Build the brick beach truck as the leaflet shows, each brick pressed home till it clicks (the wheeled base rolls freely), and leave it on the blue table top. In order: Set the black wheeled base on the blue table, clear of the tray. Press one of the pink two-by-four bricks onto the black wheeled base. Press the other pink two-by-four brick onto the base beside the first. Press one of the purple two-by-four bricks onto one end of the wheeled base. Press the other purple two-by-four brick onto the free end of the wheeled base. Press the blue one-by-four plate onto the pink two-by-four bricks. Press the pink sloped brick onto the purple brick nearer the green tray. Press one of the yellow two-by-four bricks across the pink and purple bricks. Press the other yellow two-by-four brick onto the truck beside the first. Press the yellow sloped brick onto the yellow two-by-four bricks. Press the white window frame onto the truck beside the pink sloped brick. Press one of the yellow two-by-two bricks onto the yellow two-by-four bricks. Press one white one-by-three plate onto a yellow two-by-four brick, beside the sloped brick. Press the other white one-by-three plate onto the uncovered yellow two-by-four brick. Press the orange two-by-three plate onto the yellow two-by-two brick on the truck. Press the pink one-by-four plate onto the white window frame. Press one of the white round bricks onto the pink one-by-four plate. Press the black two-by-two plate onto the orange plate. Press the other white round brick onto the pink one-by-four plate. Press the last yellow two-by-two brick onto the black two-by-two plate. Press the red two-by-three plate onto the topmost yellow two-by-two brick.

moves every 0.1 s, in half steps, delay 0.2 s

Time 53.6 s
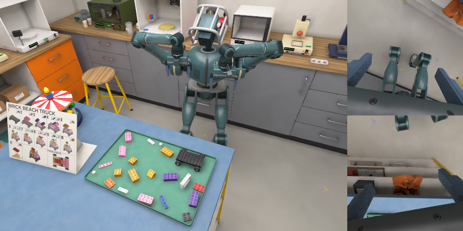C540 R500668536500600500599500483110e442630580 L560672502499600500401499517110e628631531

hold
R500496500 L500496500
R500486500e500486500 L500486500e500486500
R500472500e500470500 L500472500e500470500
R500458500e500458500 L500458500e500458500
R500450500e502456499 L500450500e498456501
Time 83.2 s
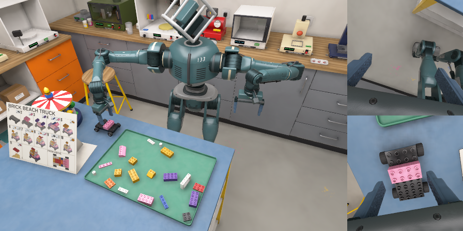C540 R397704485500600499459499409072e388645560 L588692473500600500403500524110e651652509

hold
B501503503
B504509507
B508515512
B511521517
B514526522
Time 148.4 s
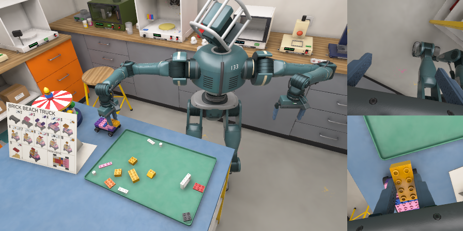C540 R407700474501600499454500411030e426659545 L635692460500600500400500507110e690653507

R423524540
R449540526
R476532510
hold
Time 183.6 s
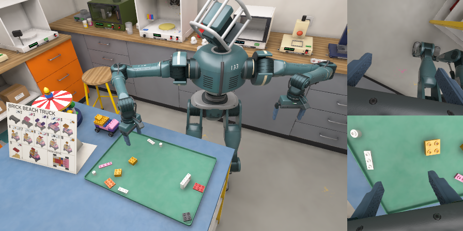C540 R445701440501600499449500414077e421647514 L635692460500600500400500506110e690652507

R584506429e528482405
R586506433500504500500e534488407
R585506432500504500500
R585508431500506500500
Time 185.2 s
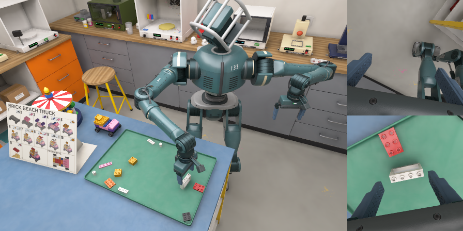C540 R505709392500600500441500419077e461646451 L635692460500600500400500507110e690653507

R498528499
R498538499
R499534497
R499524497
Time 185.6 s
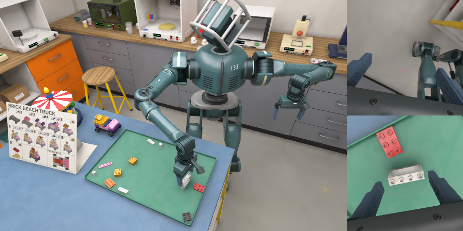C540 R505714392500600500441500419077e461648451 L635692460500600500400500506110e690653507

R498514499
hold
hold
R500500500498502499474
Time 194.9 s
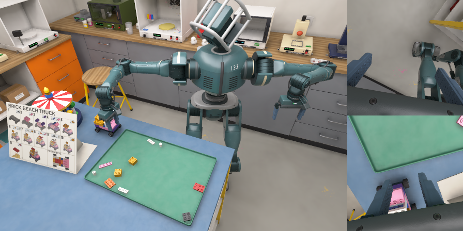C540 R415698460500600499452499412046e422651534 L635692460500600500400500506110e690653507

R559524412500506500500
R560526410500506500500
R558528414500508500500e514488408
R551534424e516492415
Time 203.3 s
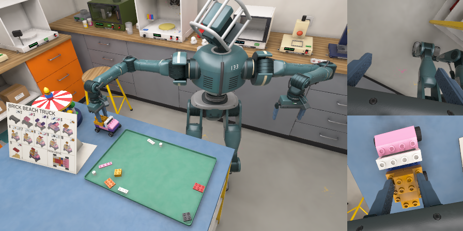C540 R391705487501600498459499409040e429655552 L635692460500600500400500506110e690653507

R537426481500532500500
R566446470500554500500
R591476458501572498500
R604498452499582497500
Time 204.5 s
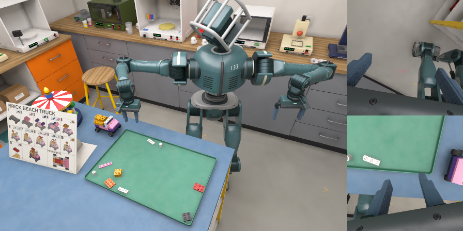C540 R440692465499600499402499519046e423649538 L635692460500600500400500506110e690653507

R577570468501566498500
R544586481500540500500
R519586493498518499500
R503556499
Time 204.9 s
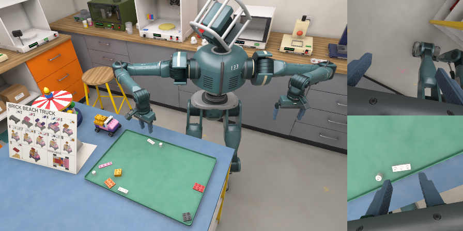C540 R458703457499600501423499564046e421648522 L635692460500600500400500506110e690653507

R499522502500500500500
hold
hold
R498516499498500499500
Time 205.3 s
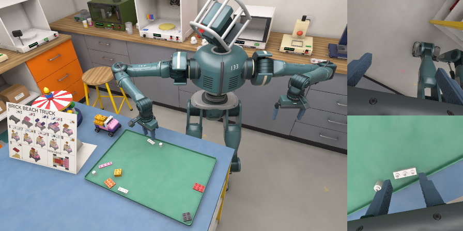C540 R459712456499600500426499567046e421649520 L635692460500600500400500506110e690653507

R499532497
R500540500
R500538500501500498500
R500526500
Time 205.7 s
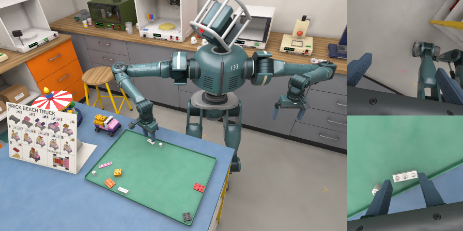C540 R459717456500600500426500567046e421649519 L635692460500600500400500506110e690653507

R500516500
R500506500
hold
hold
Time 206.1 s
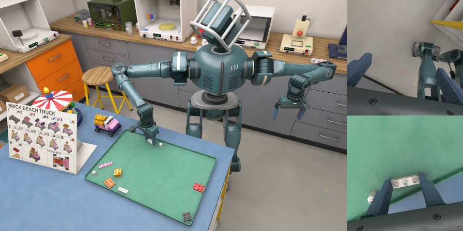C540 R459722456501600500426500567046e421650518 L635692460500600500400500506110e690653507

R500500500500500500483
hold
hold
hold
hold
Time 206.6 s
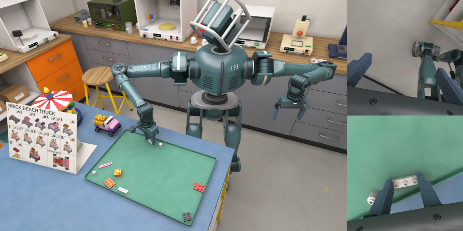C540 R459722456501600500426500567040e421650518 L635692460500600500400500506110e690653507

hold
R500484500
R497466501
R489444502
R476430508500496500500
R453434516500492500500
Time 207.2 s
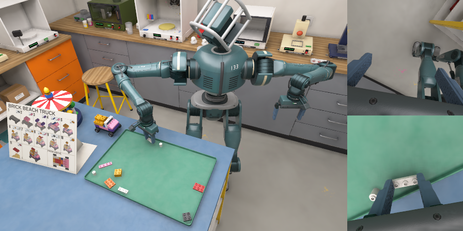C540 R459718456501600500426500567040e421649519 L635692460500600500400500506110e690653507

R427446526500490500500e507502565 Le499500502
R409462531500490500500e511508570
R406474533500488500500e513508564
R403480534499488502500e513504557
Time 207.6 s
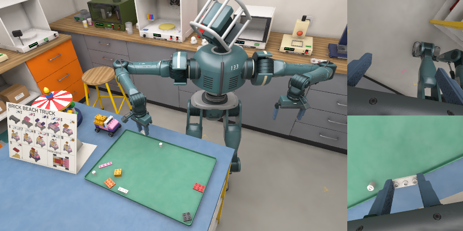C540 R447704460501600500422501563040e422649533 L635692460500600500400500506110e690653507

R403480534499488502500e514504548
R404480535501488503500e511504534
R403480534501488503500e510506528
R402480535499488502500
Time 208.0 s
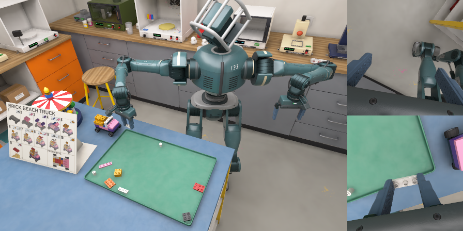C540 R427699467501600499417501556040e425650543 L635692460500600500400500506110e690652507

R403480534500488500500
R403480534502488501500
R403480534501488503500
R404484535499490502500
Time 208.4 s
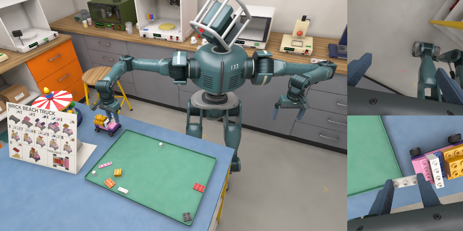C540 R409696474501600499413502549040e426650546 L635692460500600500400500506110e690652507

R406494533499490502500e497500491
R427516526e494504487
R453534516
R478528507
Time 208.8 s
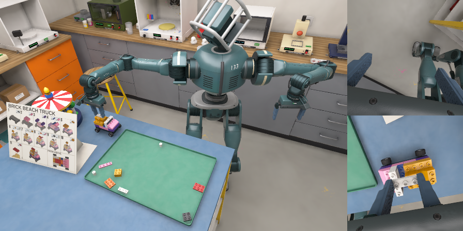C540 R389693481501600498409502542040e426649546 L635692460500600500400500506110e690652507

hold
hold
R500500500
R498502499
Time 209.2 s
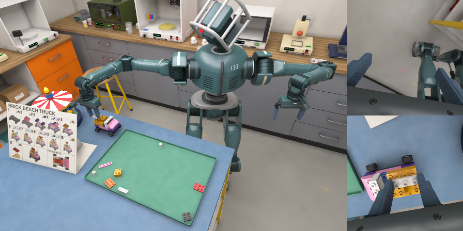C540 R382697483500600498409501541040e425650545 L635692460500600500400500506110e690652507

R496516492501498498500
R496528485
R498522489502498501500
hold
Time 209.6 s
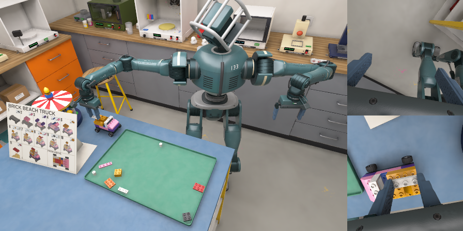C540 R382699482501600498409502541040e425649543 L635692460500600500400500506110e690652507

R500500500
hold
R500502500
R503508507498502499500
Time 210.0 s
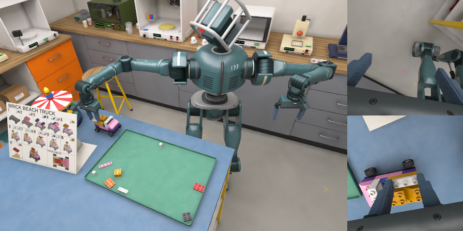C540 R382701481500600499408501540040e425649543 L635692460500600500400500506110e690652507

R507512512
R505510511
R503506507
R502508504501500498500
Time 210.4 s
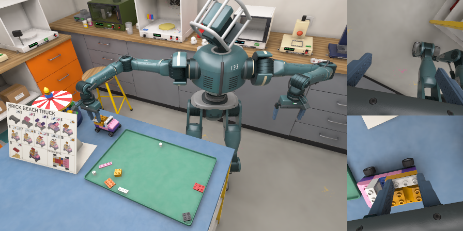C540 R382703483501600498409501541040e425649544 L635692460500600500400500506110e690652507

R501510503
R500510500
R500508500
R500512500
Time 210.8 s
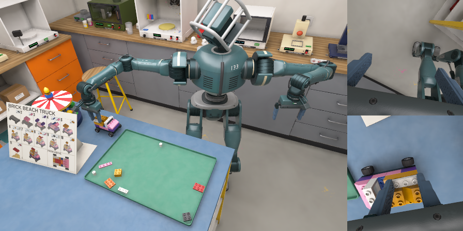C540 R383704483501600498409502541040e425649545 L635692460500600500400500506110e690652507

R500514500
R500514500
R499516502
R499520502
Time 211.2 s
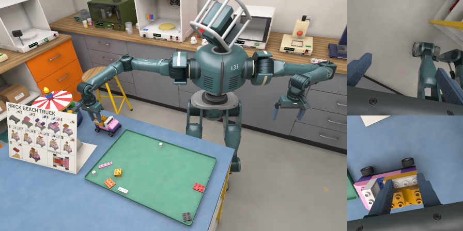C540 R383705483501600498409502541040e425649545 L635692460500600500400500506110e690652507

R499522502
R499524502
hold
hold
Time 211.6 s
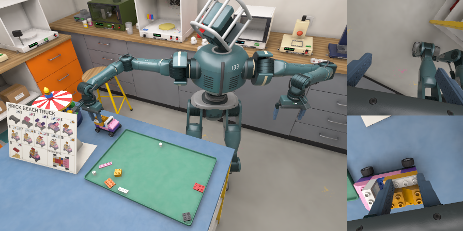C540 R383705483501600498409501541040e425649545 L635692460500600500400500506110e690652507

R497516501
R497508501
R497504501
R500502500500500500510
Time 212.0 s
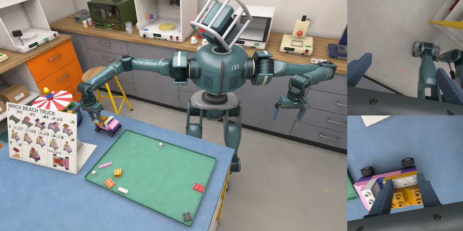C540 R383705483501600498409502541040e425649545 L635692460500600500400500506110e690652507

R500500500
R500500500
hold
R500496500
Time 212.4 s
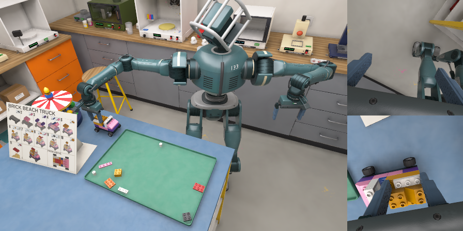C540 R383705483501600498409501541050e425649545 L635692460500600500400500506110e690652507

R500480500e502506501
R504460498500500500496e500506500
R526446491500502500500
R553448482500506500500
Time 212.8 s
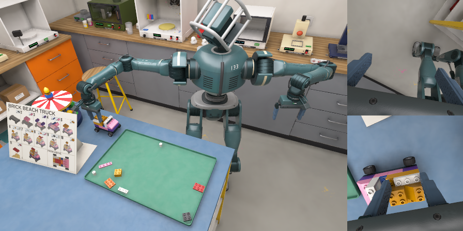C540 R383703483501600498409502541050e425649545 L635692460500600500400500506110e690652507

R580470474500508500500
R599496468500510500500
R603512461501512498500e502506501
R597516452501512498500
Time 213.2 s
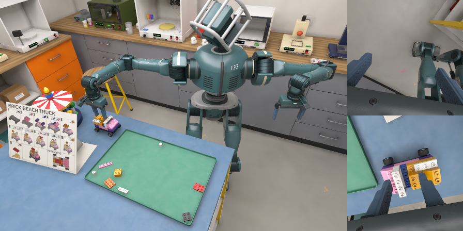C540 R398694478500600498411501546046e426649547 L635692460500600500400500506110e690652507

R585518432500512500500
R567520418500512500500
R546520403501512498500
R525518394500512500500
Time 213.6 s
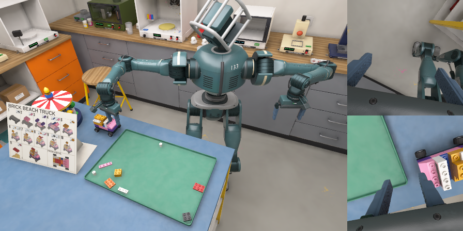C540 R414697468500600499415500553046e425649543 L635692460500600500400500506110e690652507

R510520391502512501500
R504524394500510500500
R501542412500508500500
R499556437
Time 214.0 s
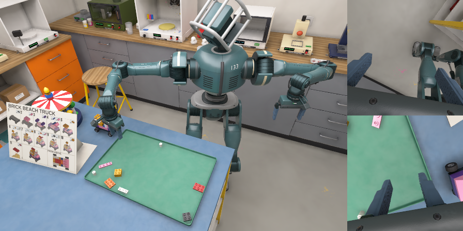C540 R419701446500600501420500560046e421648523 L635692460500600500400500506110e690652507

R498542467
hold
hold
hold
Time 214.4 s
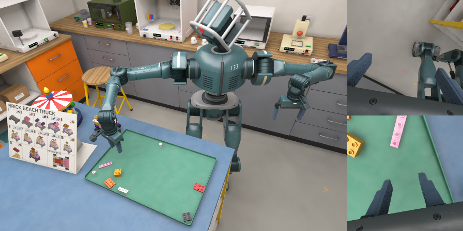C540 R419710434500600501422500562046e422649508 L635692460500600500400500506110e690652507

R500500500
B500500503
B501501507
R500500500 B502502511
B502503514
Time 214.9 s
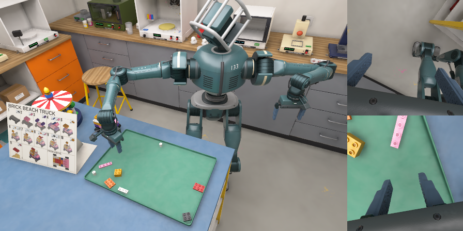C540 R419710434500600500421500562046e422649508 L635692460500600500400500506110e690652508

B502503514
B503503512
B502502508
hold
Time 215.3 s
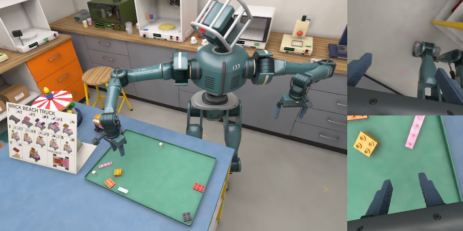C540 R425710428500600500419500558046e424649501 L639692462500600500400500502110e692652513

B499499493
B498496482
B498496481
hold
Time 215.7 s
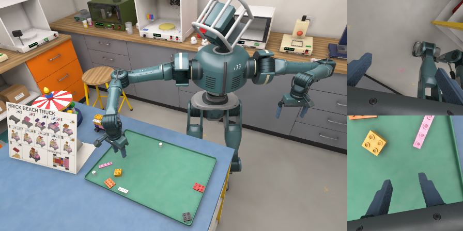C540 R425710427500600500419500558046e424649501 L639692463500600500400500502110e693652513

hold
hold
hold
hold
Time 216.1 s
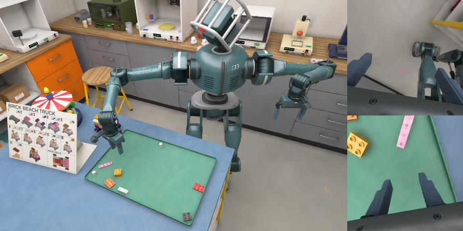C540 R421710432500600500421500561046e422649506 L636692460500600500400500505110e691652509

hold
hold
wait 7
R507488476500498500500
R514478449500496500500
